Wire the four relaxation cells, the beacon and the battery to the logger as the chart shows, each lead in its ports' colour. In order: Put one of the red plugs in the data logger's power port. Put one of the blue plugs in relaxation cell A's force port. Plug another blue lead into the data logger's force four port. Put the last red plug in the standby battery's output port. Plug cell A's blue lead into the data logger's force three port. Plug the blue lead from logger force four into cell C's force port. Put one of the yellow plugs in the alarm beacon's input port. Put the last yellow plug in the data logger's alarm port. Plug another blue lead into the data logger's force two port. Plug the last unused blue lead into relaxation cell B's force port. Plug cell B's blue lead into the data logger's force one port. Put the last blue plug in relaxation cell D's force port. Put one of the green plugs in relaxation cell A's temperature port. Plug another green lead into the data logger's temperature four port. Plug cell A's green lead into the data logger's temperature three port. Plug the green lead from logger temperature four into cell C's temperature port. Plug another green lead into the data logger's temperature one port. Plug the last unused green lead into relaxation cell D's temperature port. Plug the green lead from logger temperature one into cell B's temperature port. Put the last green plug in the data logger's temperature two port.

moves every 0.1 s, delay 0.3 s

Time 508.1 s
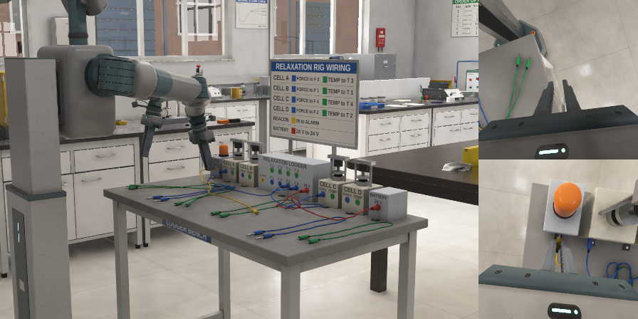C510 R467628928520597516561500421011e458538835 L398611918477597489455500589024e332531946

R512498506e482512508
R511499506e485512506
hold
R504499500502500498500
R500499498
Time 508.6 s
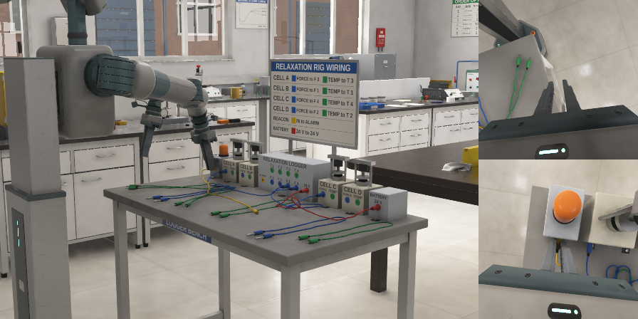C510 R469628929520597515561500421011e453540837 L398611918477597489455500589024e332531946

R500499497
hold
hold
hold
hold
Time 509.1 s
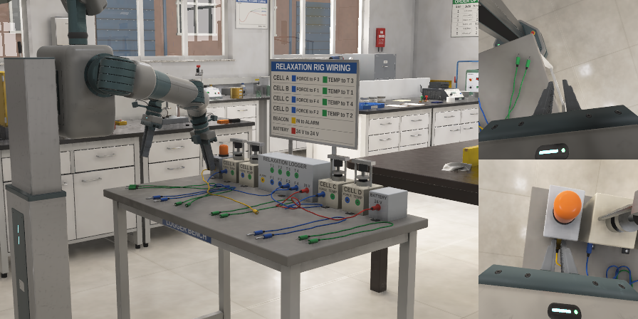C510 R469628930521597516561500421011e454541836 L399611918477597488455500589024e333531946

hold
R500498497500500500512
hold
hold
R498499498
